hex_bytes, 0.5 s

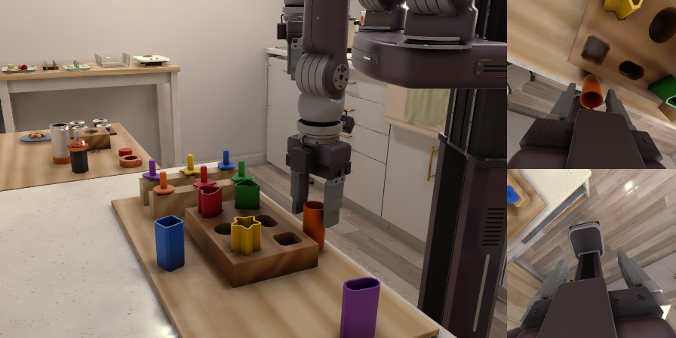R 103 157 1191, 0 100 0, -2 0 100, 94. L 103 321 725, 0 100 0, -66 0 75, 58. Base. Camera 397, 0 32 95, 100 -1 0

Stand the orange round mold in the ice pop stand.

8008028008008008000007FB8048028047F481BB8D800800800
